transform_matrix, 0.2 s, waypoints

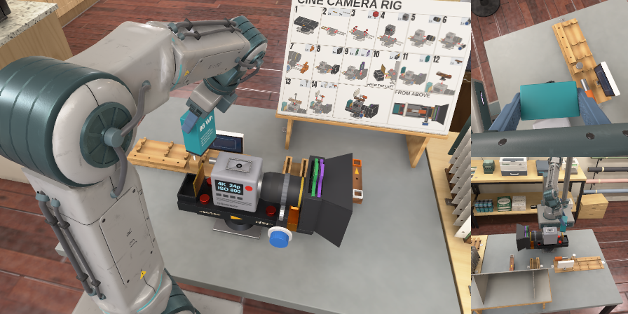R 440 32 333, 13 48 -87, 97 -26 1, 71. Base. Camera -112 -196 795, 68 18 -71, 23 -97 -2
matrix: 0.219 0.966 0.134 0.440 0.839 -0.257 0.479 0.032 0.498 0.008 -0.867 0.333; gripper: 0.071
base: 0.000 0.000 0.000

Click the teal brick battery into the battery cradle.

matrix: 0.039 0.999 0.028 0.427 0.867 -0.048 0.496 0.075 0.497 0.005 -0.868 0.244; gripper: 0.061
